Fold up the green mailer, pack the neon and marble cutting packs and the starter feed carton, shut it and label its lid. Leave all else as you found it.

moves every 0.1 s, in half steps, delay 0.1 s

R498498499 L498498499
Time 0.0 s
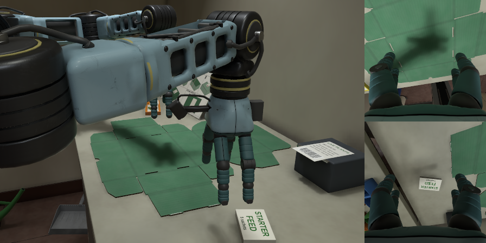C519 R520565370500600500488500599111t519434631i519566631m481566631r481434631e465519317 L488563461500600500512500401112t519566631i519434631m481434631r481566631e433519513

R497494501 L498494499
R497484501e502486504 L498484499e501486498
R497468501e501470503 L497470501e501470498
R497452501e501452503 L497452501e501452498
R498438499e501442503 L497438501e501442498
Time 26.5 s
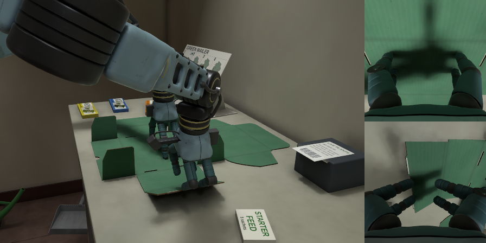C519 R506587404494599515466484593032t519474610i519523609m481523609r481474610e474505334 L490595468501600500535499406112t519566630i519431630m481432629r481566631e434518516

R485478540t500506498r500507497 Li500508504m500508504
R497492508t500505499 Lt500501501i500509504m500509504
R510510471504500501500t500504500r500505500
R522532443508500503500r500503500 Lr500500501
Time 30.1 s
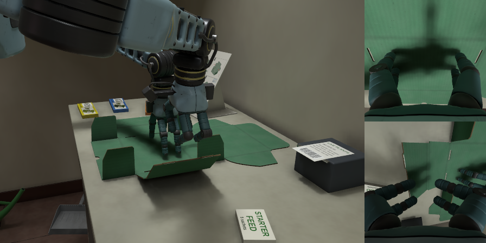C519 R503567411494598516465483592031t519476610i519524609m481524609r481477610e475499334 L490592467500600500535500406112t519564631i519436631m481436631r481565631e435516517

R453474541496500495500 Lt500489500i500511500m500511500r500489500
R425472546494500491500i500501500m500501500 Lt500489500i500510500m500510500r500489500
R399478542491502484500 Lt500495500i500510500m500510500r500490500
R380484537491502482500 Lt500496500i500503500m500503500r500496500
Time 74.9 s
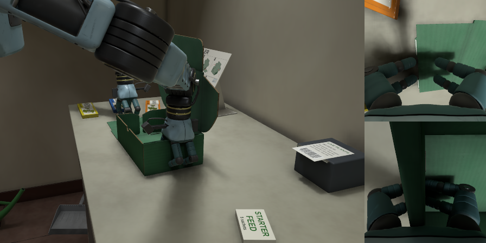C519 R499597438495600497458501591003t519486608i519505608m481505607r481486608e484514371 L456599528507598484542482411029t519523609i519477609m481477609r481523609e395495553

L510486478
L507474483
Rt500511491r500518483 L506466485
L507458483m500504499
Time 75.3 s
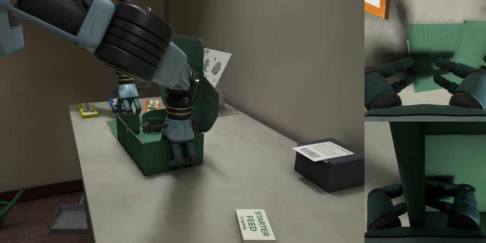C519 R499597438495600497458501591003t519486608i519505608m481505607r481486608e484514371 L457597526507598484542483411033t519523609i519474610m481474610r481523609e396495552

L510452478i500504498
L515448467i500505497m500505497
L520444456i500506497m500506497
L523450448m500507497
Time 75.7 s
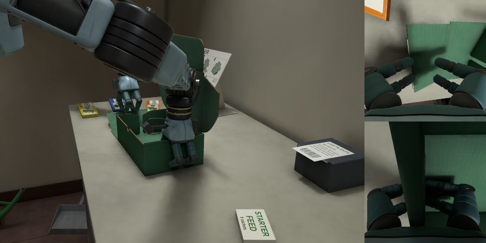C519 R499597438495600497458501591003t519486608i519505607m481505607r481486608e484514370 L458589524507599485542483411033t519523609i519474611m481473611r481523609e395492553

L525462445i500507496m500507496e531486494
L516478462m500507497
L502492494
L486512531497500498500i500503501
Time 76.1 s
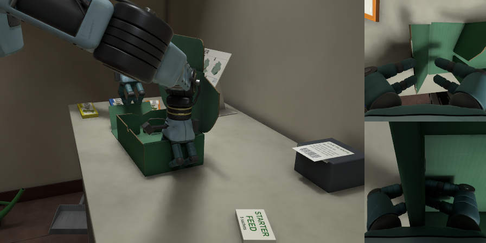C519 R499597438495600497458500591003t519486608i519505607m481505607r481486608e484514370 L461581517507599485542483411028t519523609i519479606m481479606r481523609e397489553

L473532557494500498500m500502501
L470556562491500496500i500498502m500498502
L475580551491500496500i500497502m500497502
L490578518492500494500m500497502
